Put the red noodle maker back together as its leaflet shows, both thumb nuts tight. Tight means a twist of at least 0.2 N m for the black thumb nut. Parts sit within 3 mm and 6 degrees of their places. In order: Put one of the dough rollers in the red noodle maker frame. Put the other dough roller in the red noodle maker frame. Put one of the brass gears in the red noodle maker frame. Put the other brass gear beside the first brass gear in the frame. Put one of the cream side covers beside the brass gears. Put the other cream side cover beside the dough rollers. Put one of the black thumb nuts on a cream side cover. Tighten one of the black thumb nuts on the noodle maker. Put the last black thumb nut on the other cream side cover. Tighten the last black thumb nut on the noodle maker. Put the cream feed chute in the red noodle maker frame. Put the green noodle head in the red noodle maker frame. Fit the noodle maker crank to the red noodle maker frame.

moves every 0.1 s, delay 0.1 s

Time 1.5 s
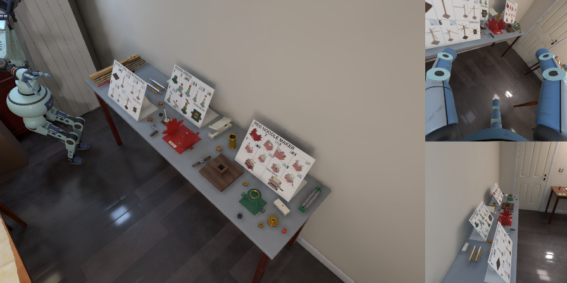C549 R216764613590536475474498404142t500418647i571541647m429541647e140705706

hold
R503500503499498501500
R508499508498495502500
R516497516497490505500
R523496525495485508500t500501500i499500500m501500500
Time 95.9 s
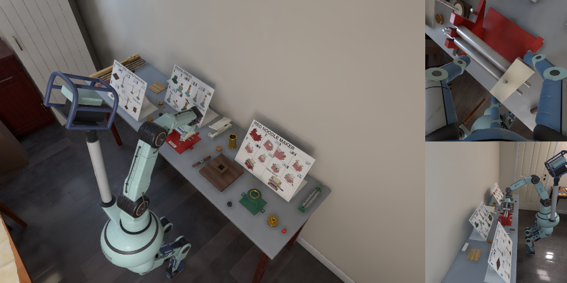C549 R450811547467588533564547439112t500438647i557530647m443530647e430720458

Rm500502500
hold
hold
hold
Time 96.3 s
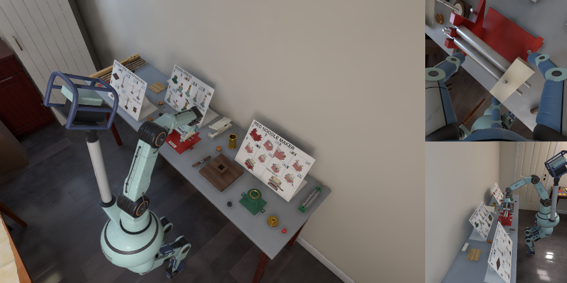C549 R450811547467588533564547439121t500432647i559534647m441534647e430720458

hold
R500497500
R500492500
R501486499501499499500
R503482498501498498500t500499500
R507479495502495494500
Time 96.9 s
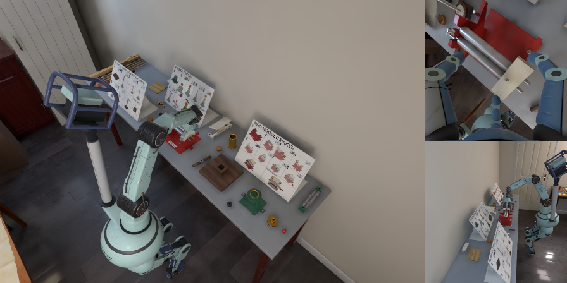C549 R450807547467588534564547439121t500432647i559534647m441534647e429719456

R512478492504490489500
R517480488506485483500
R521483485507481479500
R522485485507477476500
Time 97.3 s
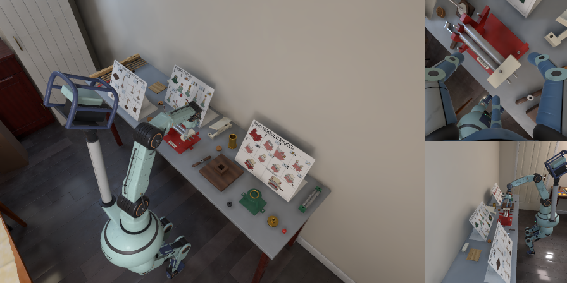C549 R455798544477591535579538452121t500431647i559534647m441534647e426715451

R520488486505475475500
R519489487503474474500
R519489487502474475500
R519489487500474475500
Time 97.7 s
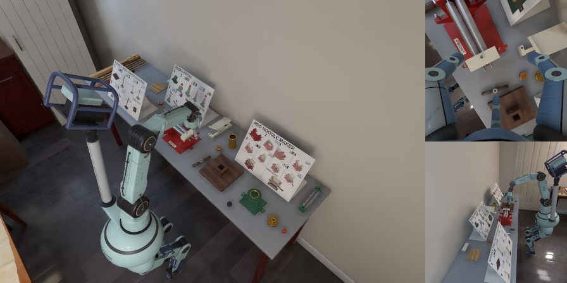C549 R465793538498592539599507489121t500431647i559534647m441534647e421711443

R519489487499475475500
R520489487498475475500
R522488486497475475500
R521488485496478477500
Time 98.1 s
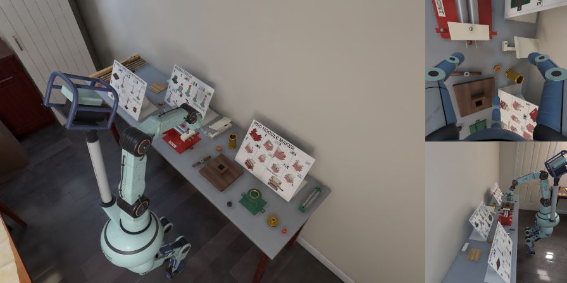C549 R474788532517589541591470527121t500431647i559534647m441534647e417708436

R518489487495483480500
R514491491496488485500
R510494493497492491500
R506497496499497496500
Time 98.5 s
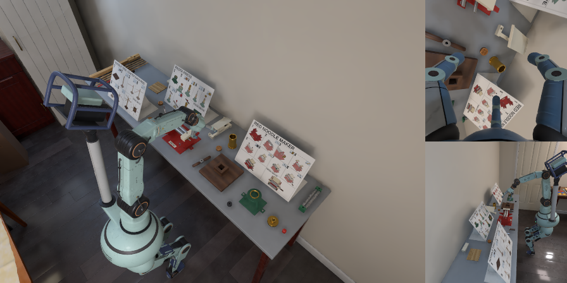C549 R483783526532584543567448552121t500431647i559534647m441534647e414706431

hold
R500500500500500500500
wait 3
B500501500
B501503500
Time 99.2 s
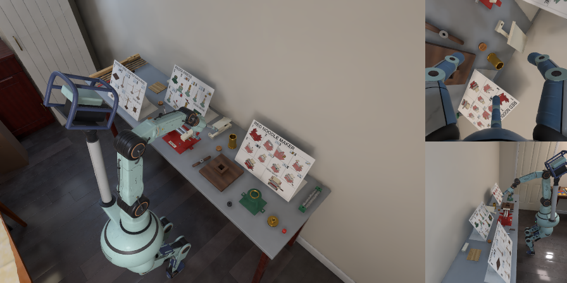C549 R484782525533584543564446555121t500431647i559534647m441534647e414706430

B501505500
B501507500
B502509500
B503510500
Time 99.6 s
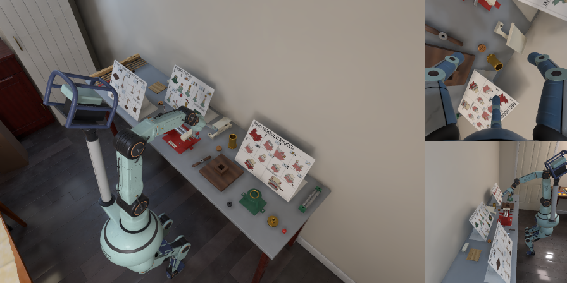C549 R483782527533584543564446555121t500431647i559534647m441534647e413706432

B503512500
B503514500
B503516500
B503518500
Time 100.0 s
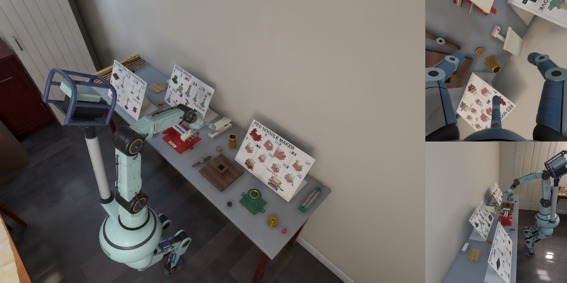C549 R480782532533584543564446555121t500431647i559534647m441534647e410706437

B504520500
B505522500
B505523500
B505524500
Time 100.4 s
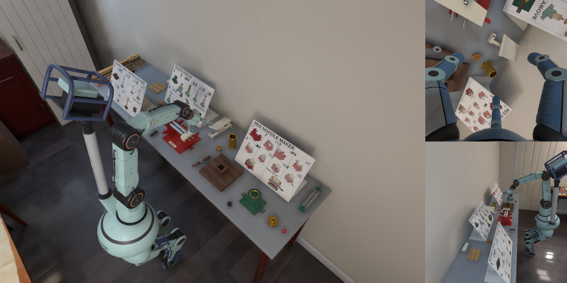C549 R476782539533584543564446555121t500431647i559534647m441534647e405706444

B506526500
B506528500
B506528500
R500500500 B507530500
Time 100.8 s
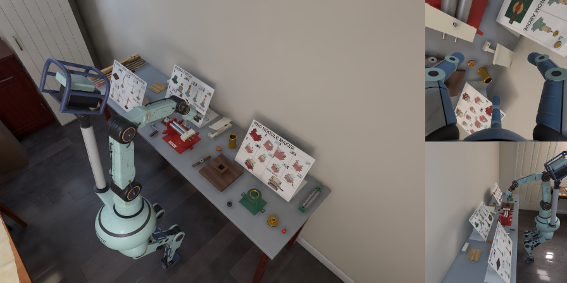C549 R469782549533584543564446555121t500431647i559534647m441534647e399706454

B507532499
B507533499
B507533500
B507535500
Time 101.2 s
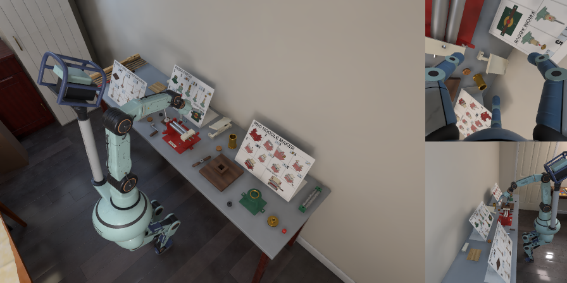C549 R462782561533584543564446555121t500431647i559534647m441534647e391706466

B508536500
B508537500
B508537500
B508538500
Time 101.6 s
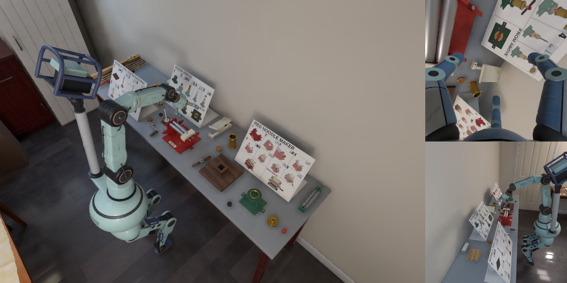C549 R453782575533584543564446555121t500431647i559534647m441534647e383706480

B508538500
B509540500
B509539500
B509540500
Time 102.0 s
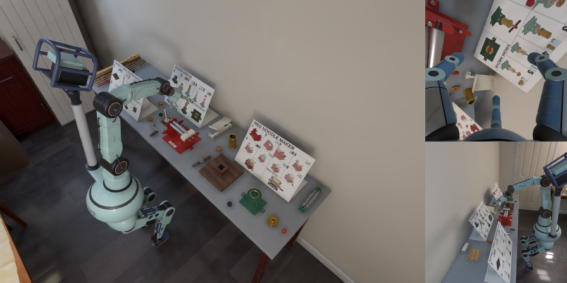C549 R444782589533584543564446555121t500431647i559534647m441534647e374706494

B508540500
B508540500
B508540500
B509540499
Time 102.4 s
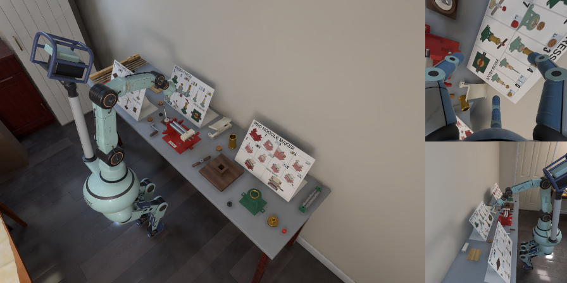C549 R434782605533584543564446555121t500431647i559534647m441534647e364706510

B509540499
B509540500
B508539500
B508539500
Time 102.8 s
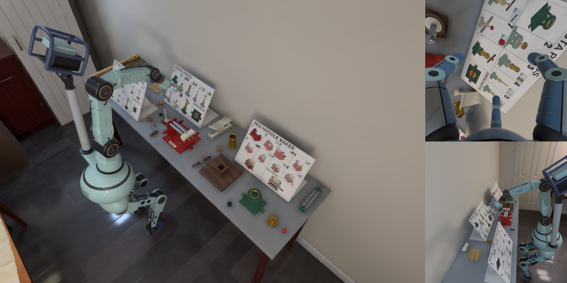C549 R425782620533584543564446555121t500431647i559534647m441534647e354706525

B508539500
B508537500
B508536500
B508537500
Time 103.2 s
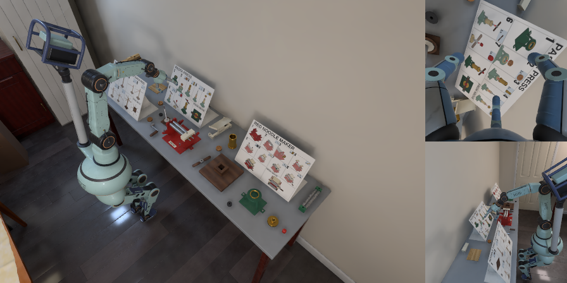C549 R416782635533584543564446555121t500431647i559534647m441534647e345706540

B508536500
B508535500
B507533500
B507532500
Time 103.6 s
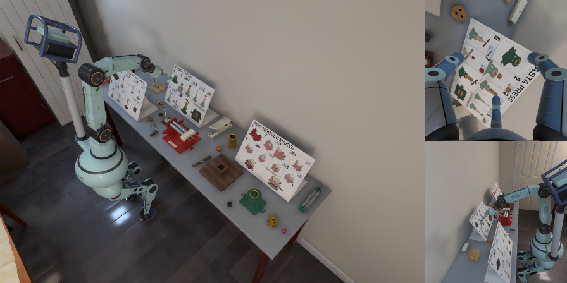C549 R407782649533584543564446555121t500431647i559534647m441534647e337706554

B507531500
B506530500
B506528499
B506526499
